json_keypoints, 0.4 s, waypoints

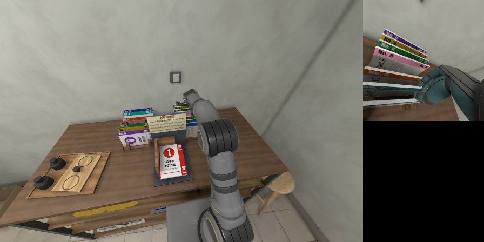R 601 -36 198, -4 2 -100, 79 -61 -5, 13, tips 13 26 104, 18 52 105, 4 52 105. Base. Camera 22 145 695, 73 -13 -67, -17 -99 0
{"arm": {"points": [605.2, -38.7, 318.1, 587.4, -25.6, 199.0, 613.6, -45.9, 197.4], "thumb": [13.2, 26.4, 104.1], "index": [17.5, 52.3, 105.4], "middle": [3.5, 52.2, 105.2]}, "base": [0.0, 0.0, 0.000]}

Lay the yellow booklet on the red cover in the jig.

{"arm": {"points": [691.2, -26.3, 307.1, 711.1, -29.9, 187.7, 742.2, -36.1, 197.7], "thumb": [13.1, 26.7, 104.2], "index": [17.6, 52.5, 105.4], "middle": [3.5, 53.0, 105.6]}}
